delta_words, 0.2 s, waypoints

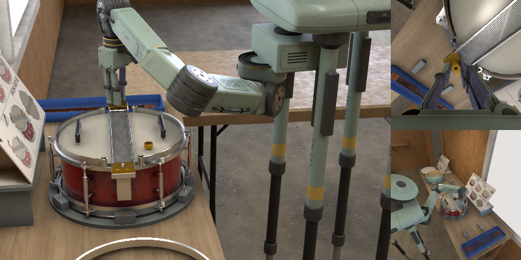R -208 651 1668, 0 100 0, -55 0 -84, 21. Base. Camera 1658, 0 41 91, 100 -1 0

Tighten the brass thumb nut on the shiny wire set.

R up 1 near 1 cw 2 open 13 B500500500
